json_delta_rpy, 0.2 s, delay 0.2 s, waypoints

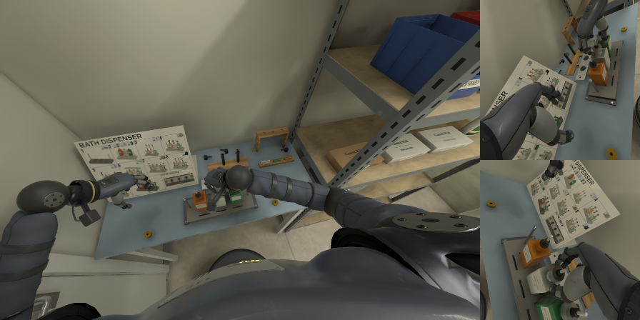R 404 8 146, 0 -2 -100, 77 63 -1, 38, tips 15 20 124, 24 73 125, 6 73 125, -10 40 64, -22 40 57. L 411 273 216, 0 0 -100, -71 71 0, 62, tips 15 -8 125, 24 -85 125, 6 -85 125, -10 -40 66, -21 -39 60. Base. Camera 120 -18 738, 56 -13 -82, -23 -97 0

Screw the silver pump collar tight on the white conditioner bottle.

{"right": {"position": {"x": 0.5, "y": 2.2, "z": 0.9}, "rotation": {"roll": 0.6, "pitch": 0.3, "yaw": 49.6}, "thumb": {"thumb_x": -0.1, "thumb_y": -0.6, "thumb_z": 0.0}, "middle": {"middle_x": 0.3, "middle_y": 0.2, "middle_z": 0.0}, "ring": {"ring_x": 0.0, "ring_y": 0.0, "ring_z": 2.0}, "little": {"little_x": 1.0, "little_y": 0.0, "little_z": 2.0}}, "left": {"position": {"x": -0.1, "y": 0.5, "z": -0.2}, "rotation": {"roll": -0.2, "pitch": 0.2, "yaw": 0.4}, "grip": 0.65, "thumb": {"thumb_x": 0.0, "thumb_y": -0.3, "thumb_z": 0.0}, "index": {"index_x": 0.0, "index_y": -0.7, "index_z": 0.0}, "middle": {"middle_x": 0.0, "middle_y": 0.2, "middle_z": 0.0}, "ring": {"ring_x": -0.1, "ring_y": -0.1, "ring_z": -0.7}, "little": {"little_x": 0.5, "little_y": 0.0, "little_z": -0.9}}, "base": {"forward": 0.0, "left": -0.1, "turn_left": 0.0}}
